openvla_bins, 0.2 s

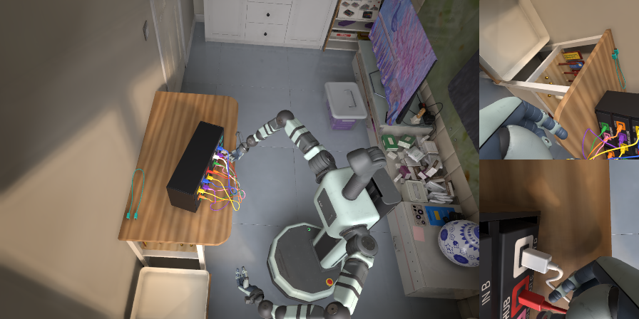R -85 -4 1931, -88 45 -17, 2 38 93, 6, tips 13 27 104, 13 53 105, 6 37 57, -8 35 51. L 5 496 1438, -23 -90 37, 56 -43 -70, 15, tips 12 -20 105, 13 -59 106, 6 -37 62, -8 -34 55. Base. Camera 1658, 5 -55 -83

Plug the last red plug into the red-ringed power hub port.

128 128 128 128 128 128 44 128 128 128 128 128 128 128 129 128 128 128 129 128 128 128 128 128 128 49 128 128 128 128 128 128 128 128 128 128 128 128 128 128 128
